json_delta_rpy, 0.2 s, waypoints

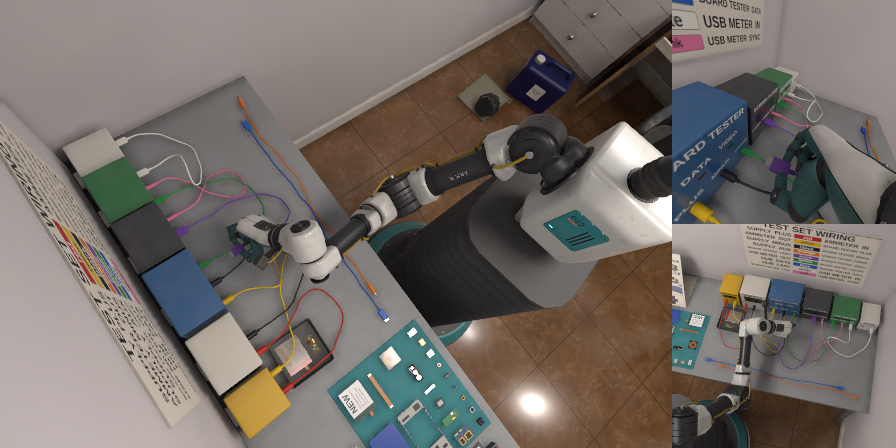R 541 -500 102, 42 -4 -91, -9 -100 0, 7, tips 19 31 107, 18 61 108, 7 45 63, -10 44 55, -22 42 51. Base. Camera 688 -299 1118, -34 -8 -94, -67 72 18

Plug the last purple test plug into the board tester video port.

{"arm": {"position": {"x": 10.4, "y": -2.9, "z": -4.0}, "rotation": {"roll": -1.1, "pitch": 0.2, "yaw": -1.0}, "grip": 0.00, "thumb": {"thumb_x": -0.4, "thumb_y": 7.1, "thumb_z": -3.8}, "index": {"index_x": 1.7, "index_y": -9.1, "index_z": -5.1}, "middle": {"middle_x": 0.0, "middle_y": 0.0, "middle_z": 0.1}, "ring": {"ring_x": -0.3, "ring_y": -0.5, "ring_z": 0.3}, "little": {"little_x": 0.6, "little_y": -0.5, "little_z": 0.4}}}
